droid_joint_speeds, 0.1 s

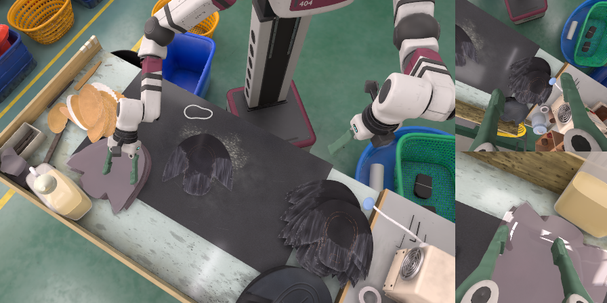R joints -15 55 75 30 -25 -141, 352 -669 40, 60 -41 -68, -57 -82 -1, 79. L joints 91 -5 32 -162 115 -149, 523 -63 307, 0 0 -100, 0 100 0, 100. Torso joints 736. Camera 737 -430 993, -36 10 -93, 25 97 0

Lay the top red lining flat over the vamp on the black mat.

[0.07, -0.02, -0.09, 0.07, 0.01, -0.11, 0.21, 0.01, 0.00, -0.03, 0.00, -0.01, 0.00, 0.00, 0.000]
